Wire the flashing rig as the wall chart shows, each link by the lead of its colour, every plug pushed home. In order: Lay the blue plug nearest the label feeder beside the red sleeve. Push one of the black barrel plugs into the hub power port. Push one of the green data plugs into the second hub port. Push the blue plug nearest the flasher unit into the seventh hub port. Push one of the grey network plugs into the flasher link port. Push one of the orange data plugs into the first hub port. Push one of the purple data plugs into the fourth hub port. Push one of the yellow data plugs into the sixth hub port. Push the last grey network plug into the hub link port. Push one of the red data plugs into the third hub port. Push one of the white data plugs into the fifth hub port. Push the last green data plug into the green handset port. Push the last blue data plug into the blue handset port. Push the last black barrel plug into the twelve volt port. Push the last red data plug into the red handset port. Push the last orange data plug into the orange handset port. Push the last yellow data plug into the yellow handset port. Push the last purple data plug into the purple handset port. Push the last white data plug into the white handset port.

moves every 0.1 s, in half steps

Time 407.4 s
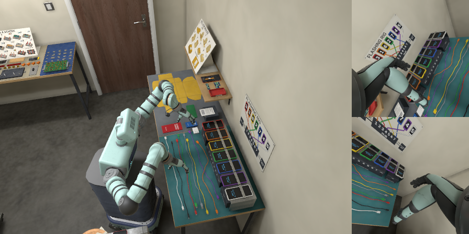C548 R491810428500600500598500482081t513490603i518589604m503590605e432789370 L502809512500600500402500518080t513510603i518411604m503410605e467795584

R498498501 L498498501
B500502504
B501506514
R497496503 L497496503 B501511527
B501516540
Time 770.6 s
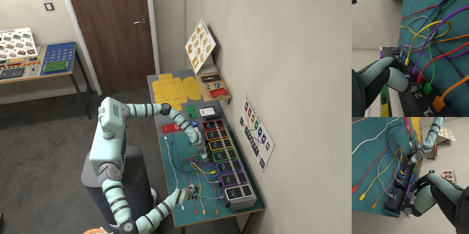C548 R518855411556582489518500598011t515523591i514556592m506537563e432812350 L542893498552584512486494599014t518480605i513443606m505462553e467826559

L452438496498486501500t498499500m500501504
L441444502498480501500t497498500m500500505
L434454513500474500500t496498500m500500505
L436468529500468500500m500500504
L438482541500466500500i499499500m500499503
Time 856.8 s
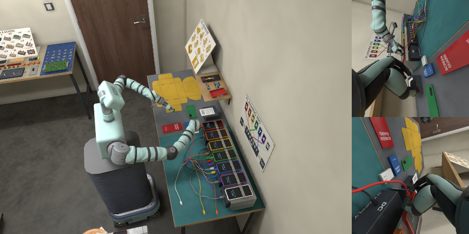C548 R532878557551585511479500598003t515528590i516548592m506538552e477832470 L478874601553581527436517575007t515475590i515446591m506463562e378829641

R506498498t500510495i501491495
R504498499498498501500t501511494i502490494
Rt501513493i503488493
Rt501515492i502487491
Rt501516491i501485490
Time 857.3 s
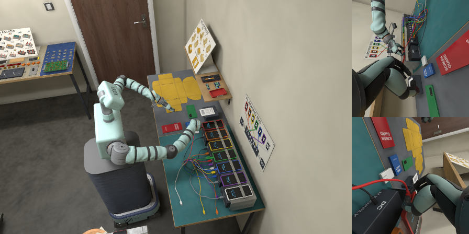C548 R533878558551585510477502597003t516528590i515548592m506538552e477831471 L478874601553581527436517575007t515475590i515446591m506463562e378829641

Rt501517491
hold
hold
R503500497499498498500
R506500498
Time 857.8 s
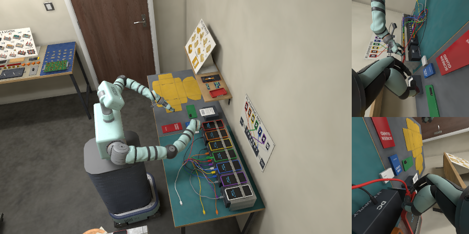C548 R533878558551585511477502597003t516528590i516548592m506538552e477831472 L478874601553581527436517575007t515475590i515446591m506463562e378829641

R506500498
R508500497498500501500
hold
R508502499
R510502499
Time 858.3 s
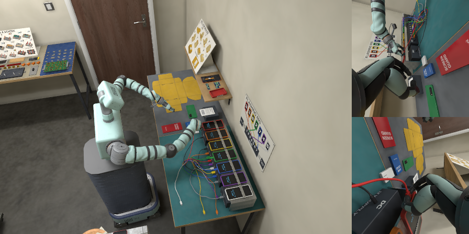C548 R534878558551585510476503597003t517528590i516548592m506538552e477831473 L478874601553581527436517575007t515475590i515446591m506463562e378829641

R509500497
R509500497
R512500498
R512500498
hold
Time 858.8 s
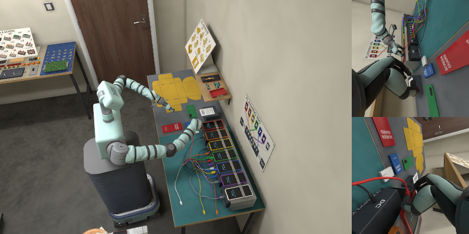C548 R535878558551585510476503597003t518528590i516548591m506538552e476831475 L478874601553581527436517575007t515475590i515446591m506463562e378829641

R508500497
R508500497t498517491
hold
hold
hold
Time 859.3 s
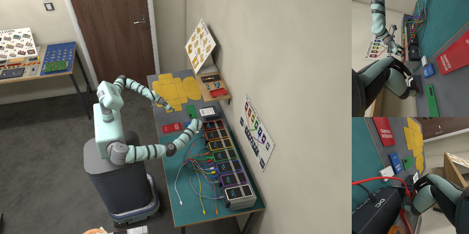C548 R535879558551585510476503597003t517528590i516548591m506538552e476831475 L478874601553581527436517575007t515475590i515446591m506463562e378829641

hold
R502500495
R498500494t498513493i502488493
R496500495t500504498i501495498
Rt501499500i500500499
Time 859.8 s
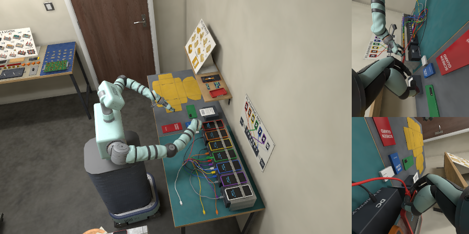C548 R535879558551585510476503597003t517528590i516549592m506538552e477831474 L479875601552581527436517575007t515475590i515446591m506463562e378829641

Rt501498500i500501500
Rt500497500i499502500
Rt500497500i500503500
Rt500497500i500503500
Rt500499500i500503500
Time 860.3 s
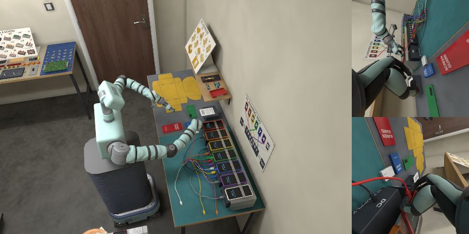C548 R535879558551585510476503597009t517524590i516552592m506538552e477831474 L479874601552581527436517575007t515475590i515446591m506463562e378829641

Rt499500500i500503500m500499504
Rt498500500i499502500m500499505
Rm500500505
Rm500500505
Rt499500500m500500505
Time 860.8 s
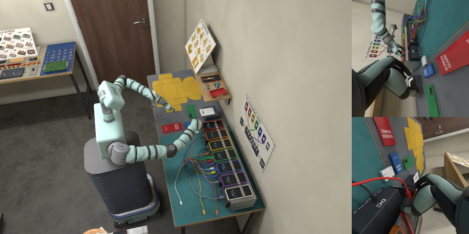C548 R535879558551585510476503597009t516524590i515555592m506537559e477831474 L478874601552581527436517575007t515475590i515446591m506463562e378829641

hold
R496496495503504497500
R492496494506506492500
R490496495506506492500
R492496494506504492500
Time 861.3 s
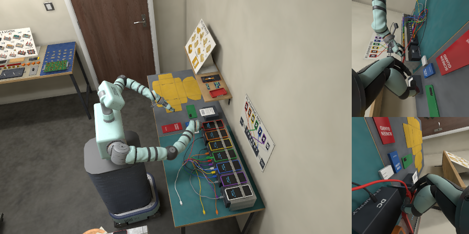C548 R534879557556582510481501598009t515524590i515555592m506537562e477832470 L478874601553581527436517575007t515475590i515446591m506463562e378829641

R494498496
hold
hold
Rt499502500i500497500
R497496497t500504500i501495500
hold
